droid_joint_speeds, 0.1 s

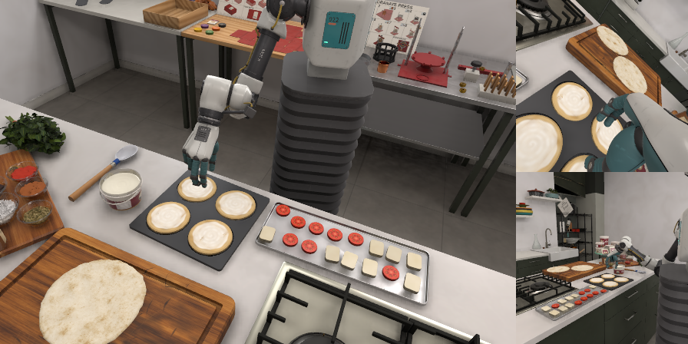R joints 18 18 109 10 -91 16, 503 -334 124, 0 0 -100, 98 -21 0, 53, tips 15 12 124, 24 81 125, 6 81 125, -10 40 66, -22 39 60. Torso joints 449. Base. Camera 1224 -161 758, -77 -4 -64, -10 99 6

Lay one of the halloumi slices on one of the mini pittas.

[0.01, -0.03, 0.01, -0.03, -0.02, -0.01, 0.45, 0.000, 0.000, 0.000, 0.000, 0.000, 0.000, 0.000, 0.000, 0.000, 0.000, 0.000, 0.000, 0.000, 0.000, 0.000, 0.000, 0.001, 0.019, 0.00]
